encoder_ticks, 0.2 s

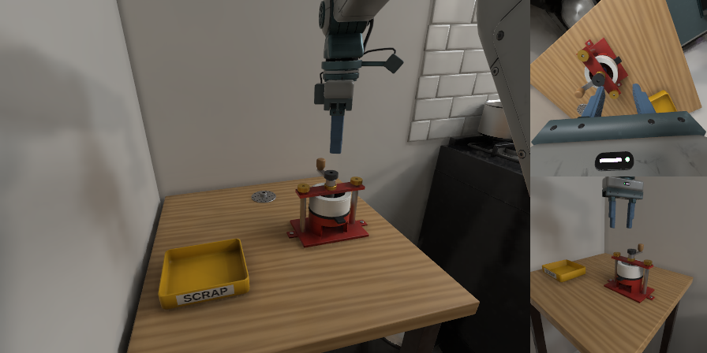R joints 0 28 -14 76 6 78 105, 607 -88 241, -1 0 -100, -88 48 1, 46. Torso joints 453. Camera 123 159 407, 90 -18 -41, -22 -98 -4
2049,2361,1894,2908,2116,2938,3245,46,453

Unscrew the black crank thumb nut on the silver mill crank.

2041,2441,1841,2803,2163,2966,3487,46,453
